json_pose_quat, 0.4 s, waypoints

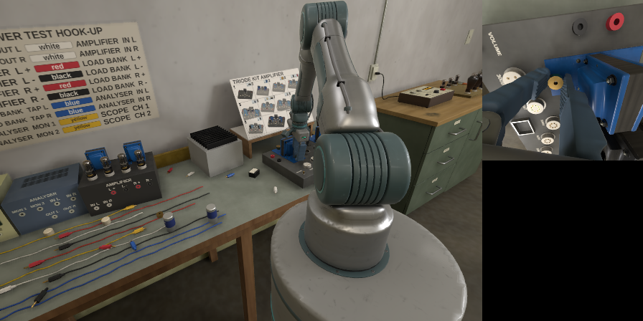R 419 -492 54, 5 -5 -100, 77 -64 7, 24. Base. Camera -69 385 589, 61 -63 -49, -74 -67 -7
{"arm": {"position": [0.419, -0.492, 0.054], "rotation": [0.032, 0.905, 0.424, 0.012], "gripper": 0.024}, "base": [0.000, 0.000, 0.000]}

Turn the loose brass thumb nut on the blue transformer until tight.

{"arm": {"position": [0.409, -0.495, 0.054], "rotation": [0.039, 0.999, -0.001, 0.002], "gripper": 0.012}}
